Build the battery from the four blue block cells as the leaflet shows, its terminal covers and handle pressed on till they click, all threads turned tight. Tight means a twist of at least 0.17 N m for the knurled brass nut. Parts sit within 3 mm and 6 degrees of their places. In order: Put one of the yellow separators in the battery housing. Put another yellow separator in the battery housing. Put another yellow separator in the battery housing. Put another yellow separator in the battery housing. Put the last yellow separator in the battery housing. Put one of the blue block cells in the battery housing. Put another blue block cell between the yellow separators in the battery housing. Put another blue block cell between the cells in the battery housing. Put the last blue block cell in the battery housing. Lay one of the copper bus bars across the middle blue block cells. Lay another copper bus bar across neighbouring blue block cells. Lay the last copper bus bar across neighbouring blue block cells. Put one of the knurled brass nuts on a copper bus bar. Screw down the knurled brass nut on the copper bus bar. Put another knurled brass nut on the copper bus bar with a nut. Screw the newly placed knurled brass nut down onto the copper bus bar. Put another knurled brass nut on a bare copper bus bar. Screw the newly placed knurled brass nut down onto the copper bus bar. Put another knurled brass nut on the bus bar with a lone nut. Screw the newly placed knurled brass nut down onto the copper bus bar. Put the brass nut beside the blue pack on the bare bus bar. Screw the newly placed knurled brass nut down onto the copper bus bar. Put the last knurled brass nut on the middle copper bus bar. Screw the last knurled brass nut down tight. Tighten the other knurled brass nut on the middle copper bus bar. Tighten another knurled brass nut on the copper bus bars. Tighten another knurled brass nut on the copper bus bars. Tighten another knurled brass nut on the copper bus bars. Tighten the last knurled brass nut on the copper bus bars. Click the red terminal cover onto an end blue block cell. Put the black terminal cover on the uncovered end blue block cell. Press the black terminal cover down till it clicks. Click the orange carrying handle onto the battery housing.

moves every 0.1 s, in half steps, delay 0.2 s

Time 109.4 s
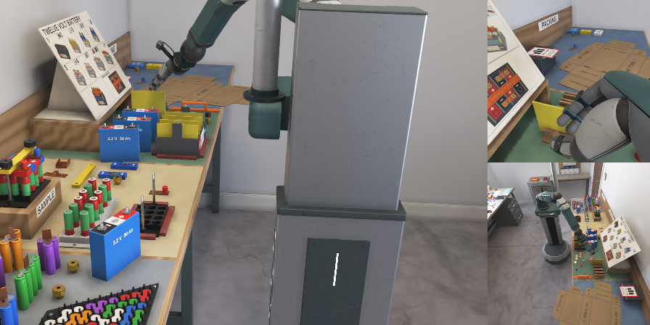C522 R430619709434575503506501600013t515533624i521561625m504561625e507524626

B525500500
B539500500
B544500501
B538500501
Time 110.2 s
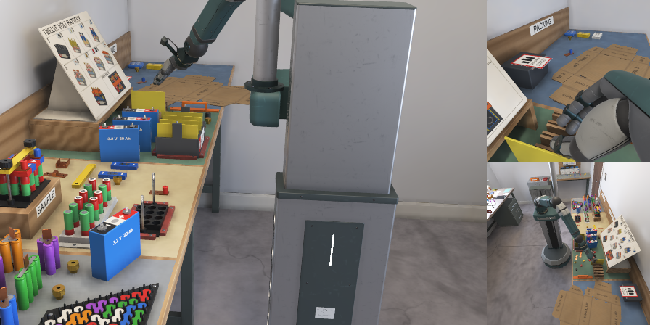C522 R430619730433575503506502600013t515533624i521561625m504561625e508524646

hold
hold
hold
hold
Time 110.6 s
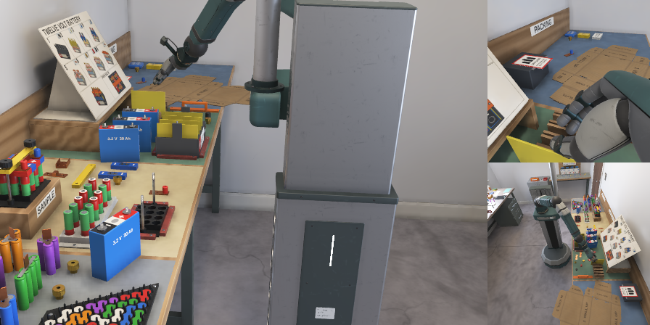C522 R430619729433575503506501600013t515533624i521561625m504561625e508524646

R505520494
R507540490
R507548490
R503542494
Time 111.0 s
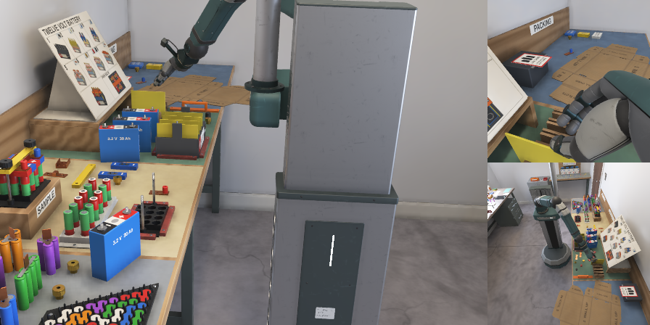C522 R431622728434575503506501600013t515533624i521561625m504561625e508525646

R501534499
R501528499
R500516500
hold
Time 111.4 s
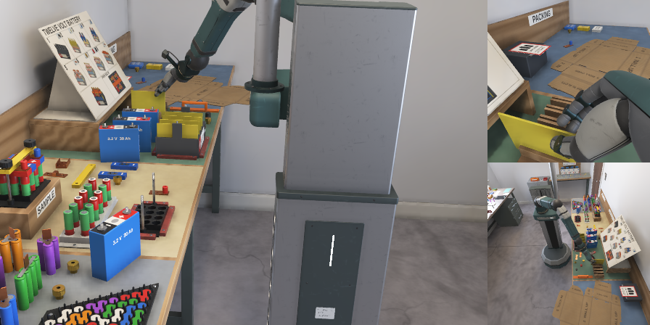C522 R431630727433575503506501600013t515533624i521561625m504561625e507530647

hold
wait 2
Rt500503500i500495500m500495500
hold
Rt500503501i500494500m500495500
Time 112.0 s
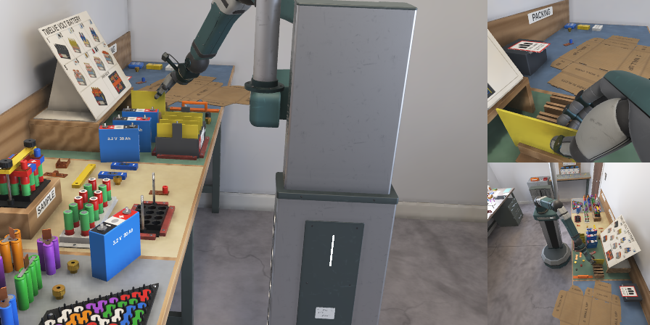C522 R431631727433575503506501600013t515533624i521561625m504561625e507532648

Rt500503501i500494500m500495500
Rt500504500i500494500m500495500
Rt500506500m500496500
Rt500504499i500497499m500499499
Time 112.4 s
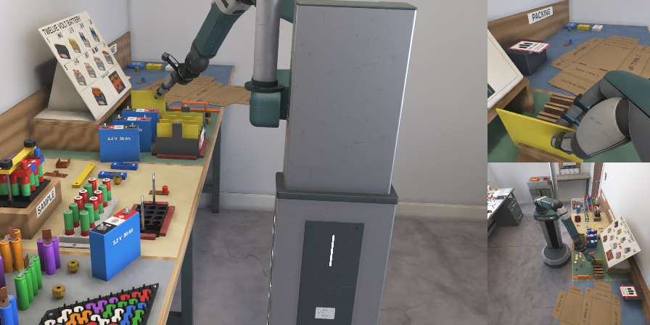C522 R431631727433575503506501600002t515537625i521554626m504554626e507532648

Rt501511496i500493497m500497498
Rt502517493i499489495m500494497
Rt502519492i499488494m500493496
Ri499487495
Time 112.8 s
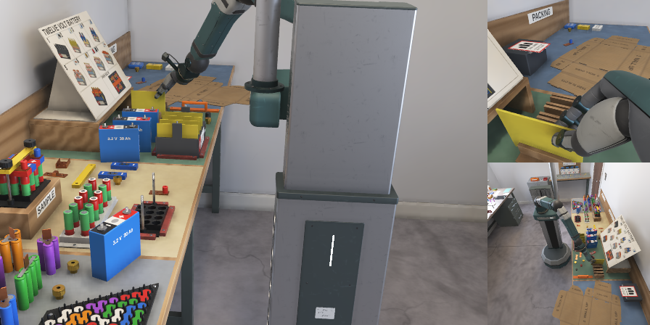C522 R431631727433575503506501600000t515539624i521552626m504553625e507532648

hold
hold
R500480500m501494497
R500460500
R501434499
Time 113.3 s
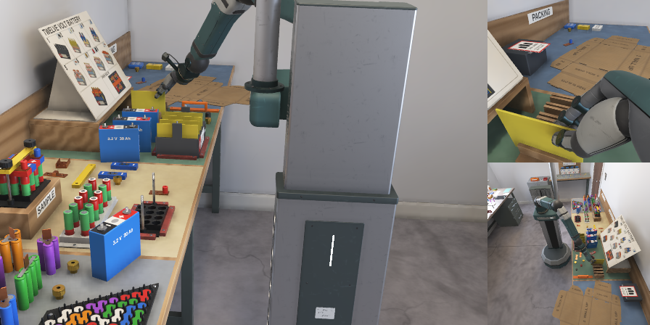C522 R432631727433575503506501600000t515539624i523551626m504552625e507532648

R503418497
R504396493
R512390481
R536414449
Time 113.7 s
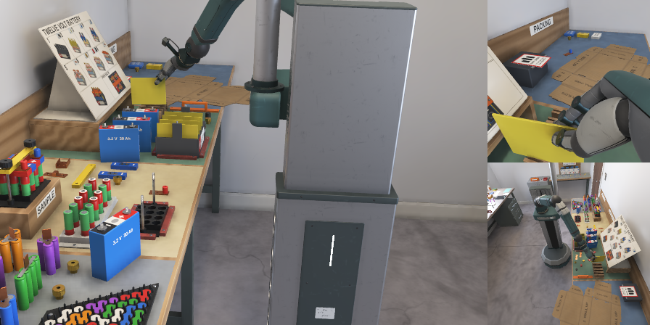C522 R432617727433574503506501600000t516539624i523551626m505553625e508523645

R562452416
R577480397
R580494391500498500500
R580502391
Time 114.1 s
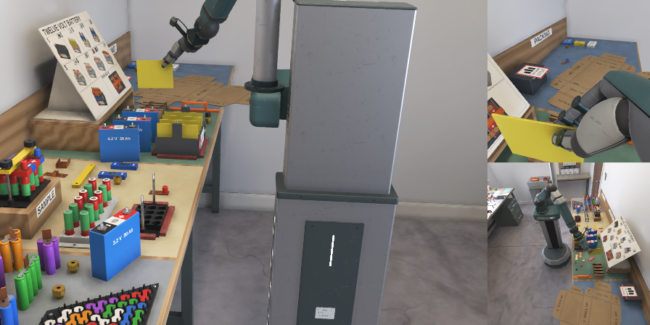C522 R441601715433574503506501600000t516539624i523551626m505553625e515503637

R580504394501498499500
R574502403
R562502416
R546502436t502519493i497487494
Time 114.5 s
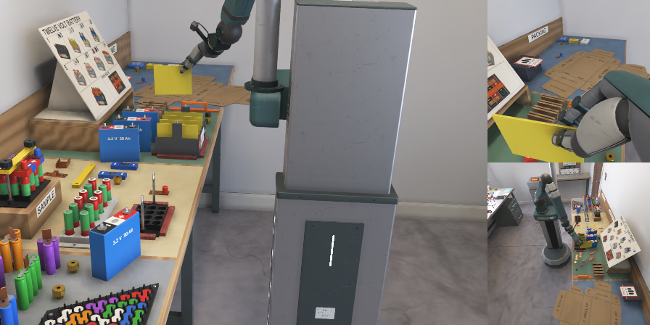C522 R457601696433574504505500600000t516539624i523551626m505553625e522490628

R531502455
R516502477
hold
R499500499
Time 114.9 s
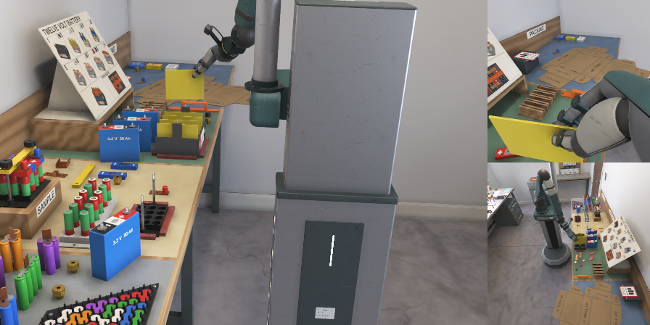C522 R468601681433575503505500600000t515538624i524550625m505553625e526484623

hold
hold
Rt504520492i495488494
R500500508
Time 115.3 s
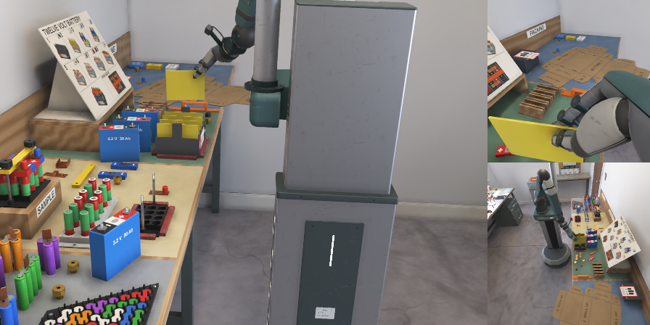C522 R468601681434575503505500600000t515538625i524549625m505553625e527484622

R499500524497504500500
R502500542496508502500i500488495
R502500562496510502500
R504502572496512502500
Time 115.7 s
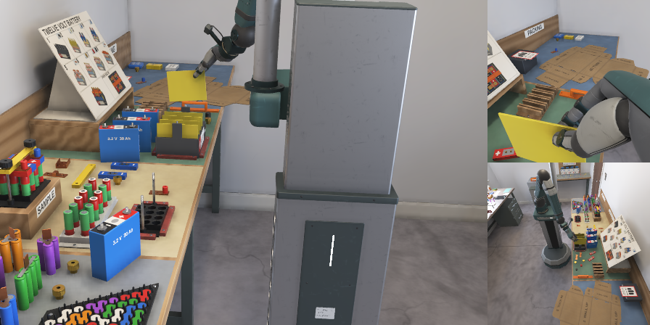C522 R468601684434575504507501600000t515539624i518551625m505552625e527484623

R507502575497512503500
R509500566497512503500
R510500553497510503500
R508500535
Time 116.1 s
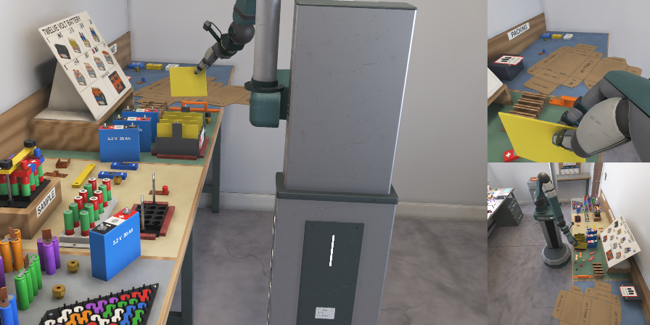C522 R468602698433574507515504599000t515539624i520552626m505552625e527487628

R505500515500502500500
hold
hold
hold
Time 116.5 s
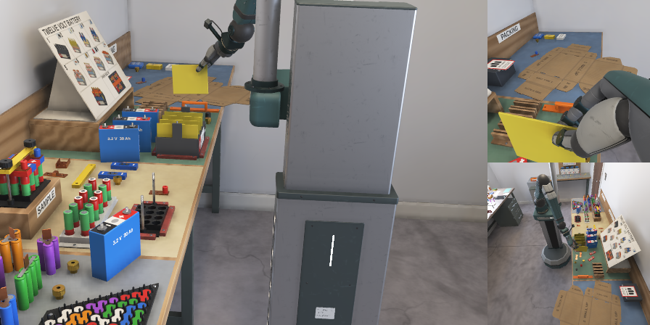C522 R469602705433574509519505598000t515539624i520552626m505552625e527489631

B496500500
R500498500 B484500499
Rt503519493i500486494m500495498 B468500498
B454500497
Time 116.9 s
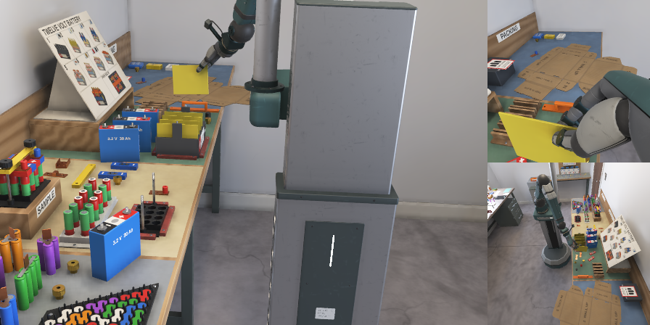C522 R469602704433574509519505598000t515539624i520552626m505552625e527489631

B448500497
B449500497
B458500498
B473500498
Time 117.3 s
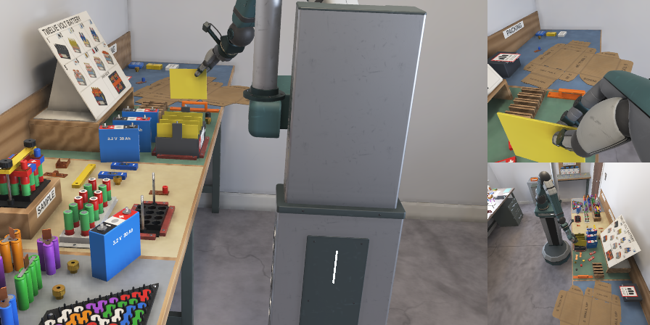C522 R469601685433574509519505598000t515539624i520552626m504552625e527489614

hold
hold
hold
hold
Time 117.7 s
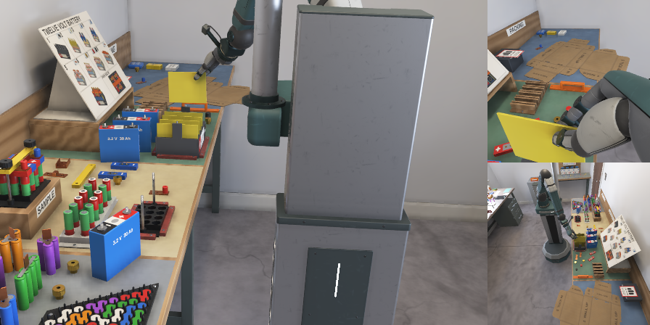C522 R470601676433574510520505598000t515539624i520552626m504552625e526489602

hold
hold
hold
R496500477504496501500
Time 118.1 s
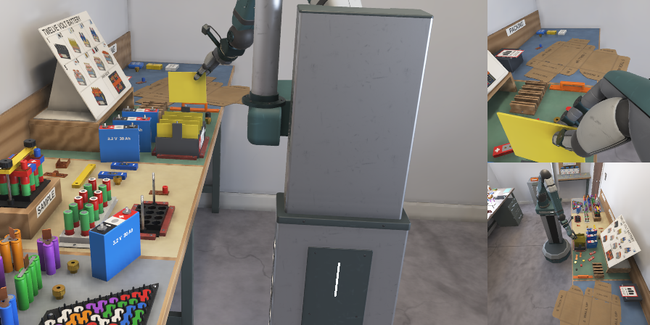C522 R469602676433574510520505598000t515539624i520552626m504552625e526489602

R491498454509492503500
R489498430510488504500
R489500418512486505500
R490502423512488505500
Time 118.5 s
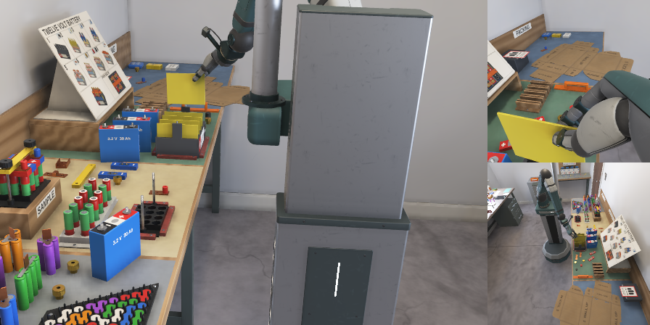C522 R468601670432573510516501599000t515539624i520552626m504552625e526489601

R494500439509490505500
R495500465506494503500
R497500486
hold
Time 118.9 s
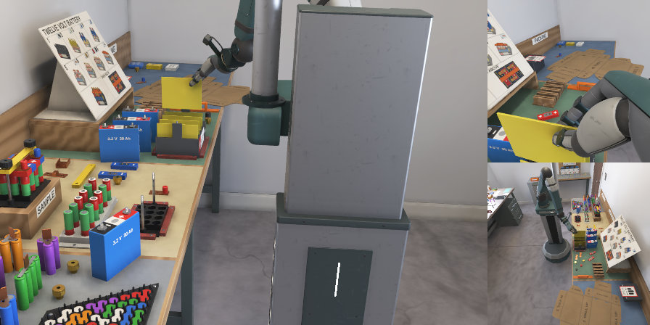C522 R467602656429570510508494599000t515539624i520552626m504552625e524487597

hold
B501500500
B510500500
B525500500
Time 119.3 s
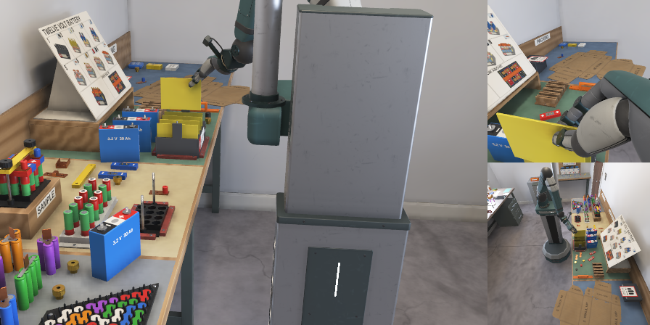C522 R467602655429570510508494600000t515539624i520552626m504552625e523487597

B540500500
B546500500
B543500500
B530500500
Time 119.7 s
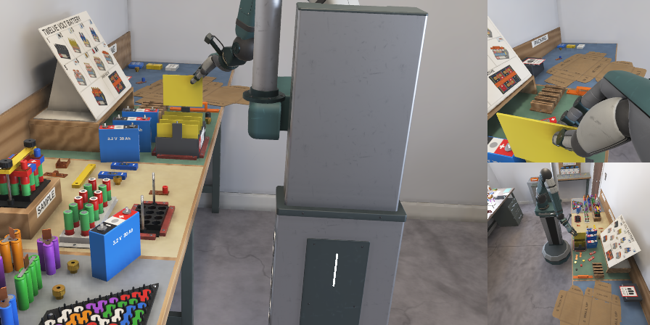C522 R467601664429570510508494600000t515539624i520552626m504552625e524487606

hold
hold
hold
hold
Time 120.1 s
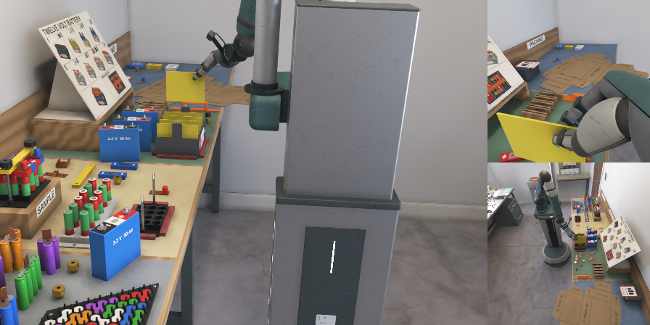C522 R468602678429570509508494600000t515539624i520552626m504552625e525487619

hold
hold
hold
R501516499
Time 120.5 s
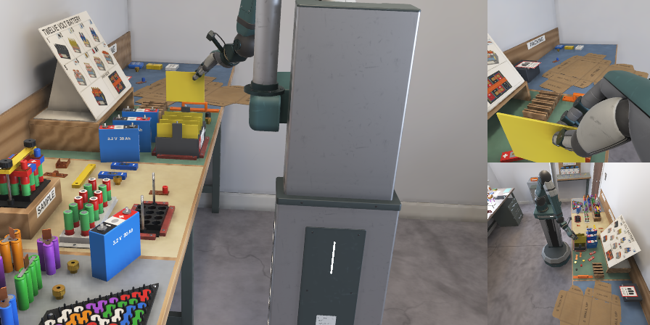C522 R468602677429570510508494600000t515539624i520552626m504552625e525487618

R501536501499502501500
R503552503
R501556501499502501500
R503550500
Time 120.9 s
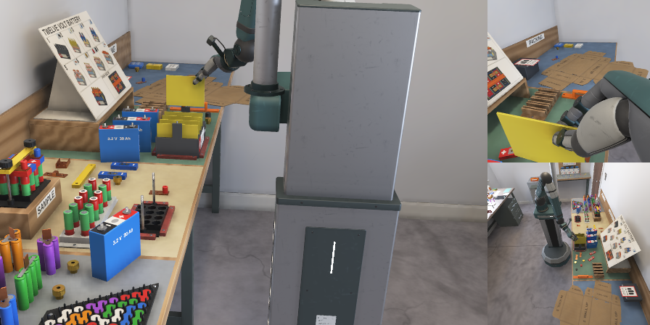C522 R468606677428569510508495600000t515539624i520552626m504552625e523489621

R503536500t502518493
R503518500
R501506501
hold
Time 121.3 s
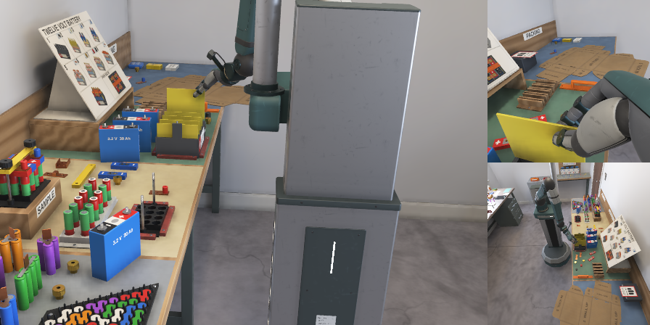C522 R469616677428569510509495599000t515539624i520552626m504552625e519497627

hold
R500482500
R501464499
R501448499
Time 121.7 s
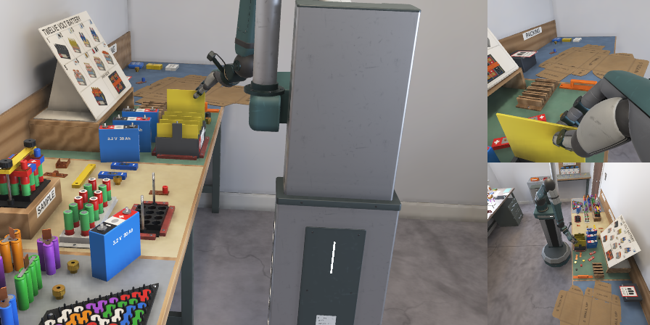C522 R469616677428569510509495599000t514539624i520552626m504552625e518498627

R500442500
R500446500
R500458500
R500476500
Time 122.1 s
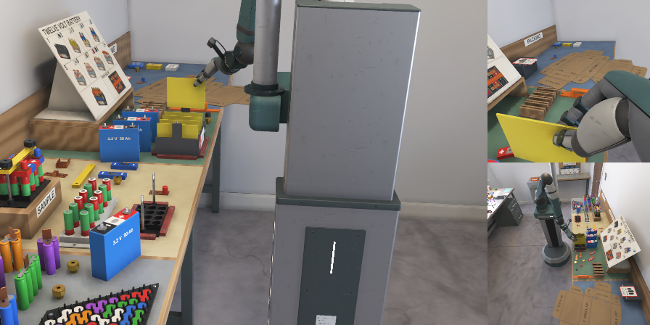C522 R469605677428569510509495599000t514539624i520552626m504552625e523490622

hold
hold
hold
R499500516501500499500
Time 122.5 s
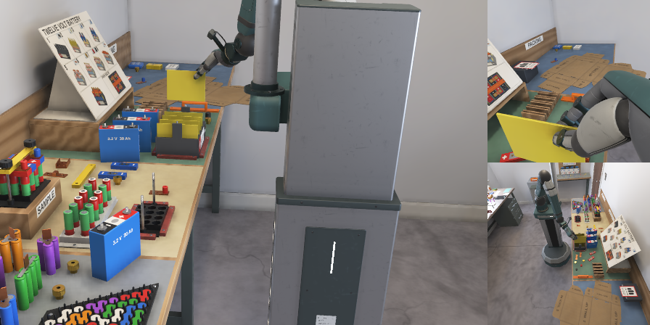C522 R469601677428569510509495599000t514539624i520552626m504552625e525486618

R497502530503500497500
R497502527
hold
hold
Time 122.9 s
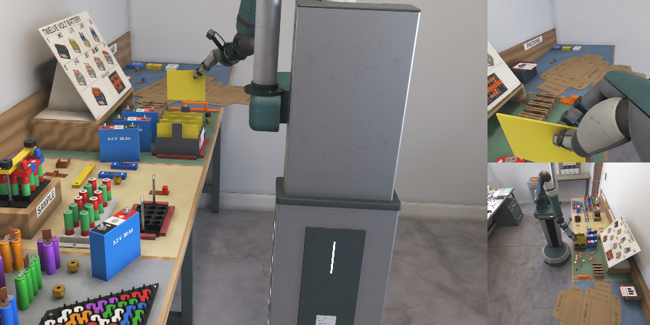C522 R468602681429570511509494599000t514539624i520552626m504552625e525487619

hold
R501498501500500500500 B499500500
B494500500
B487500500
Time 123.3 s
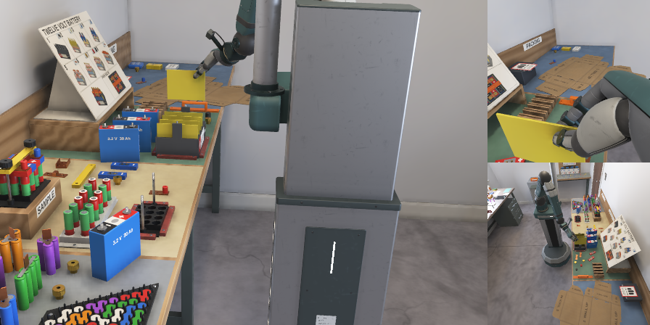C522 R468601682429570511509494599000t514539624i520552626m504552625e525488620

B484500500
hold
hold
hold
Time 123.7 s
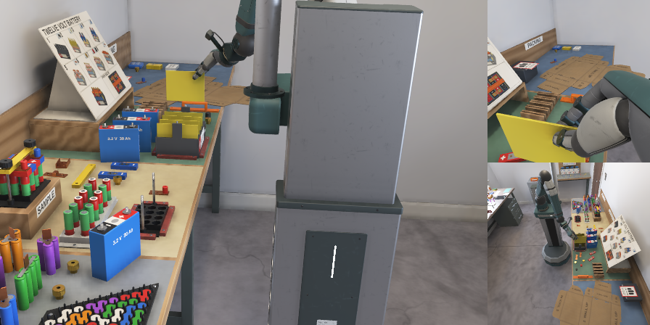C522 R468601678430570511509494599000t514539624i520552626m504552625e525487616

hold
R500498494
hold
hold
